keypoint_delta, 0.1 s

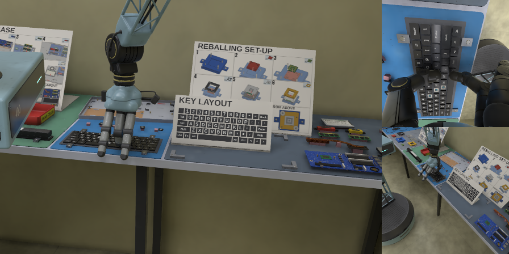R -169 490 1138, 0 100 -5, -9 -4 -99, 16, tips 0 -21 157, 30 120 162, 0 18 160, -30 125 156. Camera 501, 2 35 94, 100 -6 0

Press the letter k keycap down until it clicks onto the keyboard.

R500505501500500494501500503t500499500i500504496m500500500r500500500
